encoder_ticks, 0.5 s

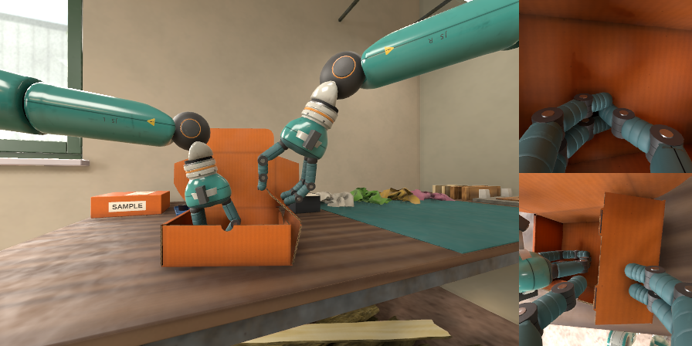R joints 130 67 -93 110 -78 48 -25, 536 -32 130, 24 47 -85, 15 -88 -44, 40, tips 0 -28 146, 12 27 147, -12 32 147. L joints 106 59 -75 103 -93 70 -21, 544 78 16, 15 -23 -96, -1 -97 23, 0, tips 0 2 143, 12 -2 144, -12 1 143. Torso joints 367. Base. Head 0 0. Camera 181 0 162, 100 0 0, 0 -100 0
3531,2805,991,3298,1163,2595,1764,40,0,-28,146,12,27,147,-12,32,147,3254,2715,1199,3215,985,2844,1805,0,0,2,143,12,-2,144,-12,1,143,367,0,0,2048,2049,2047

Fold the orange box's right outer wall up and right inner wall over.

3367,3014,1096,3284,1399,2559,1381,28,0,-24,146,12,22,147,-12,22,147,3243,2705,1187,3209,970,2838,1809,0,0,-15,133,12,10,138,-12,13,138,366,0,0,2048,2049,2048
